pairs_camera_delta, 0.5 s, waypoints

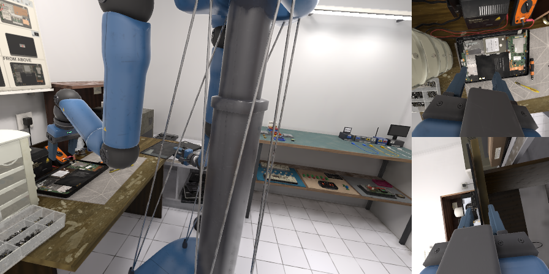R -189 94 1301, -77 -26 58, -10 95 29, 37. L -550 62 791, -36 85 39, 42 -22 88, 60. Base. Camera 491, 10 -95 -29

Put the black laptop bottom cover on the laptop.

R: position x=+0 y=+0 z=+0 grip=-37 | L: position x=+0 y=+0 z=+0 | base forward=+0 left=+0 turn_left=+0.0
